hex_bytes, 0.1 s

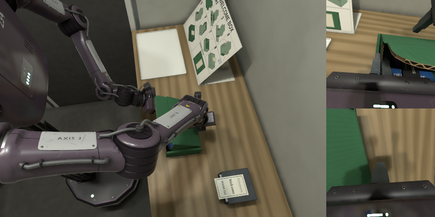R 144 883 335, 26 95 17, 96 -27 3, 0. L -5 882 439, 85 52 10, 13 -2 -99, 2. Base. Camera 1775, -3 91 42, 100 3 0

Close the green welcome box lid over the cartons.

80E7C78828167EC7C4FFC8007FC800800800800FFF800800800
